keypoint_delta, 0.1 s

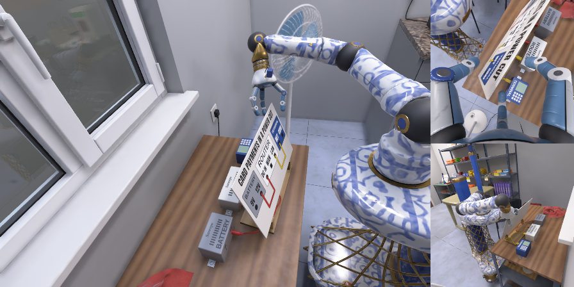R 117 493 714, 3 78 -63, -92 26 28, 89, tips 0 -52 147, 45 26 147, -46 27 147. Base. Camera 771, -11 65 75, 99 16 0

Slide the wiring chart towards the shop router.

R507471507482519504484513537t500499500i500500500m500500500 B500500500
